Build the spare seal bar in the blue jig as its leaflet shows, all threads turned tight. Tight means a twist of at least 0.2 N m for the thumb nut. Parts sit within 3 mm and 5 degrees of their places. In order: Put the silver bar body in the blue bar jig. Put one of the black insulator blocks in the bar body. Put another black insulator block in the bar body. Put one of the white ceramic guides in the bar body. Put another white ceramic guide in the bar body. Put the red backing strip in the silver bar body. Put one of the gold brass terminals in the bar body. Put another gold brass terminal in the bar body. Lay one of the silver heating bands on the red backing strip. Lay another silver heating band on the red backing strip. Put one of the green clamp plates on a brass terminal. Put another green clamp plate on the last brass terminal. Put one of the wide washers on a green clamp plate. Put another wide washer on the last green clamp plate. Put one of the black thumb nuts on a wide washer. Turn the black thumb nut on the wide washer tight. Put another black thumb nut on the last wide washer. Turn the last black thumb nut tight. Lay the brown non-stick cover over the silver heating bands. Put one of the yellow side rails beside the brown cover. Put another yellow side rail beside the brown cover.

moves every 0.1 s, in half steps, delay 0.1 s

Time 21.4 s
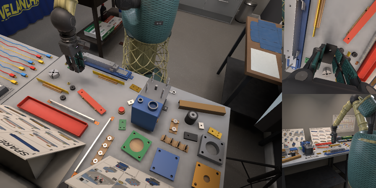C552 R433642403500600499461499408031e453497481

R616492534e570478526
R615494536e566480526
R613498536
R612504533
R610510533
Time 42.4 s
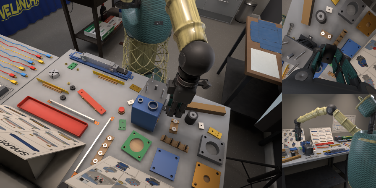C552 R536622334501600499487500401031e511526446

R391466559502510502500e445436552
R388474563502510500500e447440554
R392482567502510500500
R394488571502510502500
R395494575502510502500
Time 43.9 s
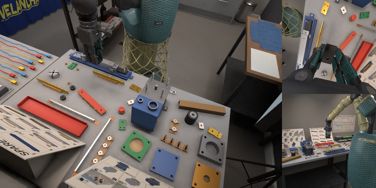C552 R454620396501600499461499408031e469490491

R422534596e460488547
R426538596e462492543
R428542596e485494531
R431544599e509494515
R435548599e512496503
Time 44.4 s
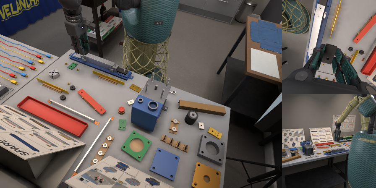C552 R433631422501600499460499408031e459488504

R440550595e498500498
R444554588e487504493
R456550569e494508477
R472542548e496510472
R486524523e500506480
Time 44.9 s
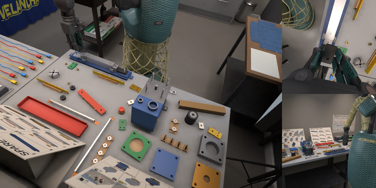C552 R418645446501600499460499408031e456488503

Re503502492
R500498502500500500500
hold
R500500500
R498502498
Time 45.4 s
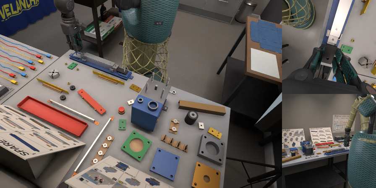C552 R416648449500600500460500408031e455489502

R500504498
R502506500
R502506500
R502506500
R502506500
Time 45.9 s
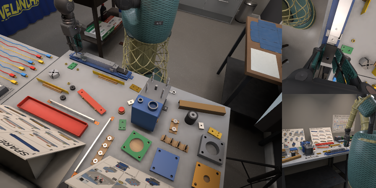C552 R416649449500600500460500408031e454489500

R500508500
R498510500
R498512502
R500510502
R502510500
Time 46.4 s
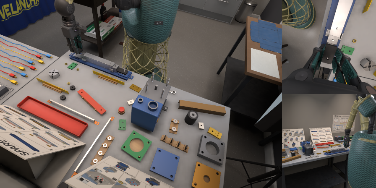C552 R416652449500600500460500408031e452490498

R500510500
R500510500
R500510500
R502510500
R502510500
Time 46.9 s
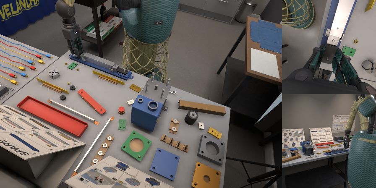C552 R416655449500600500460500408031e450492496

R500510500
R500510502
R500510500
R502510500
R502510500
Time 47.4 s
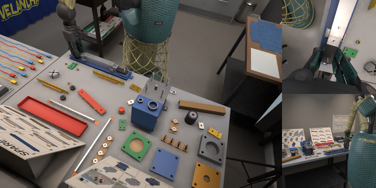C552 R416658449500600499460500408031e448493494

R502510500
hold
hold
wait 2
R500500500500500500512
Re506500495
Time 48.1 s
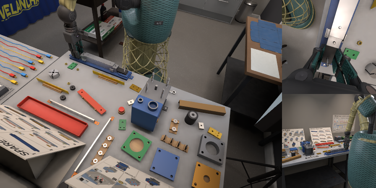C552 R416660449500600500460500408031e447494492

hold
hold
R502492502
R502480502
R513462493
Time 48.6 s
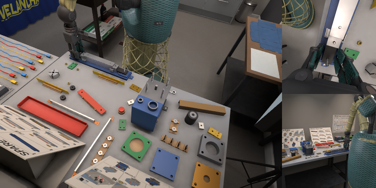C552 R416659449500600500460500408043e449494492

R532440481500500500503
R557430467500498500500
R578430456
R591438449500496500500e588482524
R595444446e585488517
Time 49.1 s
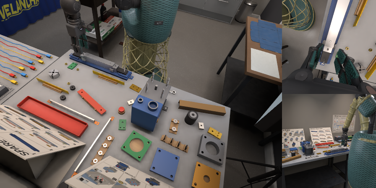C552 R427644442500600499461499408046e465488501

R599450446500496498500e577494515
R601452444500494498500
R601456442500494498500
R601458440500494498500
R601462440500494498500e554506501
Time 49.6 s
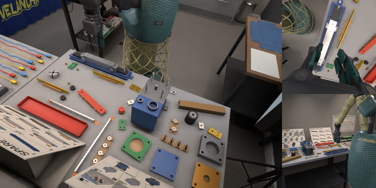C552 R454630427499600500465499406046e487486504

R601464440500494498500e554508497
R604466438498494498500e551510492
R604468436498494496500e545510488
R604470436500494496500e544514484
R604472435500492498500e544516480
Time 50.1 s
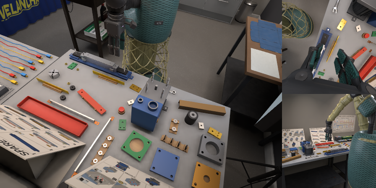C552 R482620411499600500471499404046e504488503

R604476435498492498500e542518475
R604478435498494498500
R604484433500494498500e515518461
R602486430500492498500e502518454
R602490430498492498500e492520447
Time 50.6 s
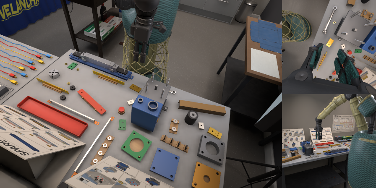C552 R510613393499600500477500403046e515494496

R604494431498494498500e499524444
R604500431498494498500e498530434
R602508428500494498500e502536430
R600516428500496498500e522546430
R600524430498496498500e516550425
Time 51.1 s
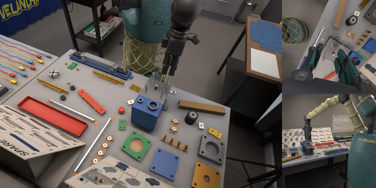C552 R538612374499600500483500401046e517502480

R600532432498494498500e515556423
R592542431498494498500e530566426
R588556433e525574422
R588566437498496500500e519580419
R577576440e530584428
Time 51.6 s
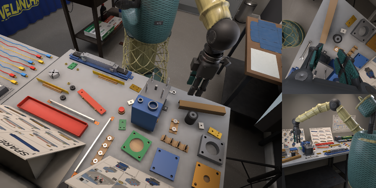C552 R564622356500600501487500401046e524519459

R569588446498498498500e535588437
R562596455e518590435
R552600460e513588441
R537590467
R526574476
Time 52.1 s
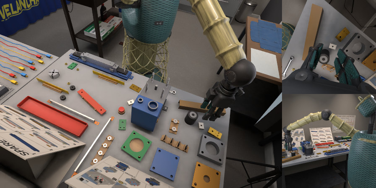C552 R583645342499600501489501401046e531543441

R515548487
R504522494
hold
hold
hold
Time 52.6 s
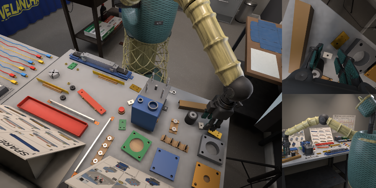C552 R587656339500600500489500401046e534552436

R498504500499500490500
R496510500498498482500
R494512499496498476500
R496514500496500472500
R494512499498500472500
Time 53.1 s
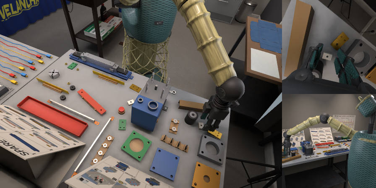C552 R586658339511599498490499401046e527549435

R494512501498500476500
R496512502
R500512500500500496500
R504512500
R500510500
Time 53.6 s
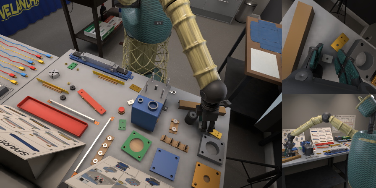C552 R585662339527596497490499401046e516548431

hold
hold
R502500500500500500460
R502502500500500500460
R500500502500500500460
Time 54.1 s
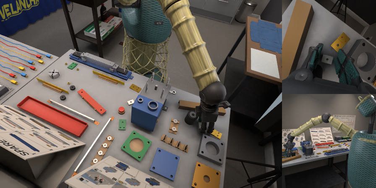C552 R585663339527596497490500401046e515549430

R500500502500500500468
R500500500
hold
hold
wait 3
R500478500
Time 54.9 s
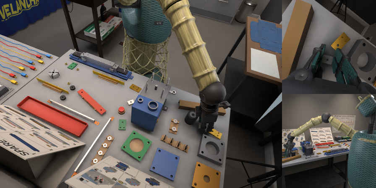C552 R585663339527596497490500401031e515549430

R500456504
R500430518
R501416538500502500500
R490412565500506500500
R478420589500506500500
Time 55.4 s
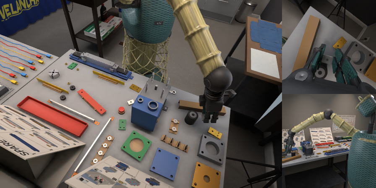C552 R585648345528596496488499401031e514539436

R463434603502506500500e471398582
R451450606502508500500e467406584
R437464605502510502500
R425474604502510502500
R415484599504510500500
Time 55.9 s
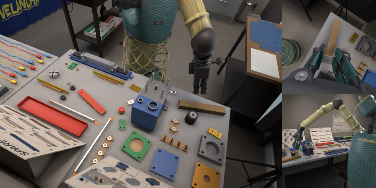C552 R573633373527596493480498402031e505513458

R408490591504510500500
R401496582502510502500
R395500577502512502500
R390504571502512502500e437464557
R384508562502510502500e435470553
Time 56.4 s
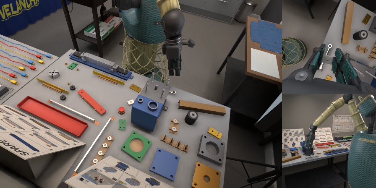C552 R546631396527596491470499405031e487497476

R383510554502510500500e432478546
R381512550502510500500
R378516546502508502500
R376522540502506502500
R377526536502506502500
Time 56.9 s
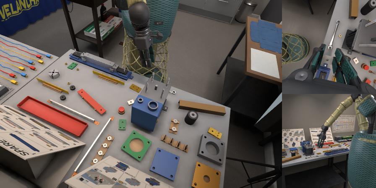C552 R514635410527596489462500407031e466492489

R379530534
R383536532
R391542533
R415542529
R442536523
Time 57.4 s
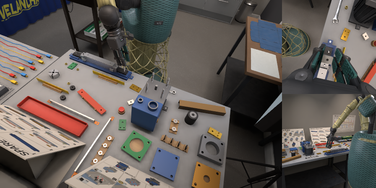C552 R484644419527596489460500408031e443494495

R471522514
R490508505
hold
hold
hold
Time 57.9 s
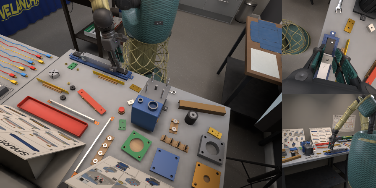C552 R478648422526596489460500408031e439496494

R500504500
R500506500
R500508500
R502506500
R504506500
R504506500
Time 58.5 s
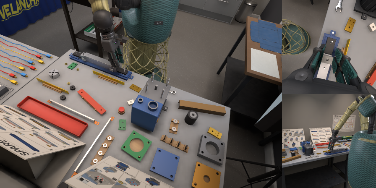C552 R478650422526596489460500408031e439496493

R500508500
R498510500
R500508500
R500504502
hold
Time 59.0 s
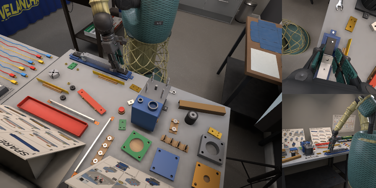C552 R478652422526596489460500408031e438497491

hold
hold
R500500500500500500513
hold
hold
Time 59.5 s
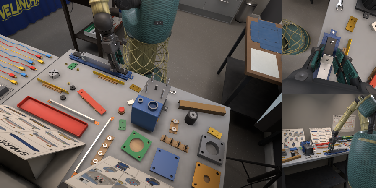C552 R478652422526596489460500408044e438497491

R502500500
R502498500e512496501
R500486500e513490513
R502472496500502502500e510486523
R512458473500508504500e533482515
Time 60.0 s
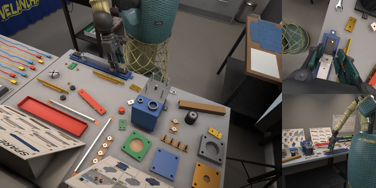C552 R478650422525596489460500408044e440496492

R523454442501516506500
R535470413507532511500e594492460
R543494395513548515500e622506428
R546512387515560517500e656522409
R546524385517564517500
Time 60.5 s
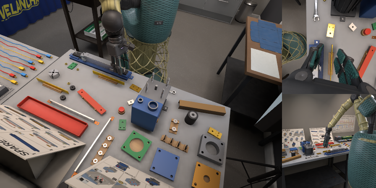C552 R485643401513599490435501424044e460494485

R547534392515556515500
R543544399513544511500
R529550422508526505500
R516548447
R508528475
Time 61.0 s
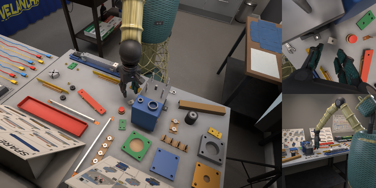C552 R496654375500600501410500456044e495509460

R502508494
R500500502498500500500
hold
R498500500
R498502502500504500500
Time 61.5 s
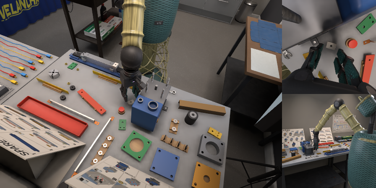C552 R497657373500600500410500456044e496512456

R498506502500506500500
R498510502500504500500
R498510500
R500508500
R500508500
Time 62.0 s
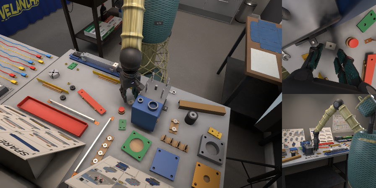C552 R496659373500600500409500459044e496513455

R500510500
R500510500
R500510500
R500510502
R502510502
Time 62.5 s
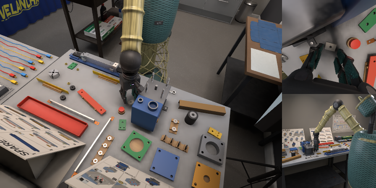C552 R496662373500600500409500459044e496514453

R502508500
R500508500
R500508500
R500506500
hold
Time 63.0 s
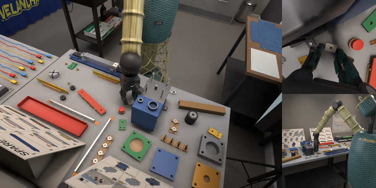C552 R496664373500600500409500459044e496516452

hold
R500500500500500500460
R500500500500500500460
R500500500500500500460
hold
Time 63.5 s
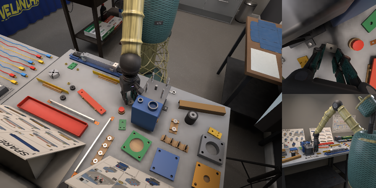C552 R496665373500600500409500459031e496516452

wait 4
R489472515
R471444530
R447434554500498500500
R426442574500492500500e454444568
R417456583500482500500e440446571
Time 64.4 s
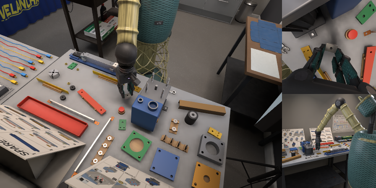C552 R490655380500600499409500458031e491508460

R413464585502474502500e426452570
R410470587502466502500e416460569
R408474589502460502500e412464571
R408478589502458502500e410470573
R408482589502456500500e409476575
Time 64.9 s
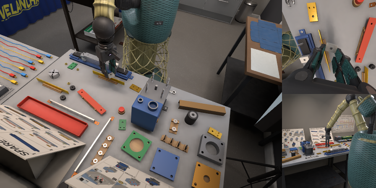C552 R466646403500600499423499436031e470495480

R408488591502458500500e413482577
R408492589502460502500e417488579
R412496587502466502500e467486563
R415500583502472502500e533482537
R417506581502482504500e553484515
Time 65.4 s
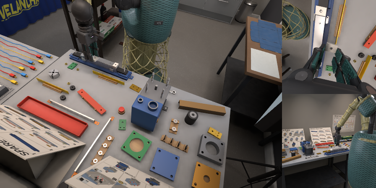C552 R441643427501600499452500412031e448490501

R417514579502492504500e538490503
R428524568e508500495
R448534548e483508489
R474526526e485508487
Re499502490
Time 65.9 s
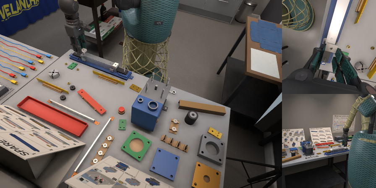C552 R423647445501600499460499409031e451489504

hold
hold
hold
R498504500
R498506502
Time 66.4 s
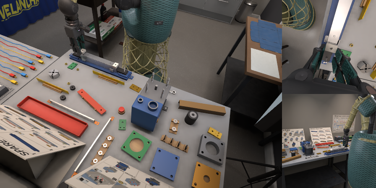C552 R420650447500600500460500409031e451489502

R500508500
R502508500
R504506500
R504504500
R502508500
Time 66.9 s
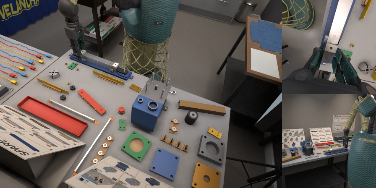C552 R420652447500600500460500409031e450490501

R500510500
R498508500
R500504502
hold
hold
